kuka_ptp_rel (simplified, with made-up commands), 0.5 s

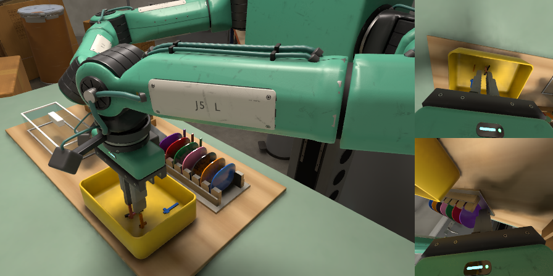R joints 81 28 -85 93 -51 80 -125, 488 5 891, -57 47 -68, -8 -85 -53, 0. L joints 102 33 -101 93 101 -82 70, 621 135 912, 1 -4 -100, 19 -98 4, 12. Torso joints 524. Camera 732 488 1267, -48 -68 -56, -82 58 0

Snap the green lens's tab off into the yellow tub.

R: GRIP(0.5)
L: PTP_REL {A1 4.14, A2 1.12, A3 1.22, A4 8.98, A5 2.74, A6 -1.43, A7 7.77}
